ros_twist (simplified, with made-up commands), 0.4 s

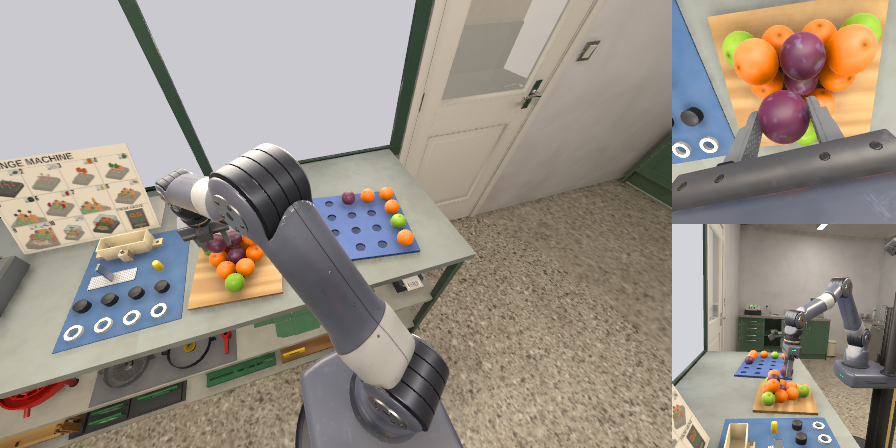R 526 335 132, 9 1 -100, 8 -100 0, 52. Base. Camera 16 132 703, 63 -19 -75, -29 -96 0

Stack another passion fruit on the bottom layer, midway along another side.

twist: {linear: {x: 0.001, y: 0.001, z: -0.104}, angular: {x: 0.02, y: 0.02, z: 0.00}}
gripper: {position: 0.049}
cmd_vel: {linear: {x: 0.000, y: 0.000}, angular: {z: 0.000}}
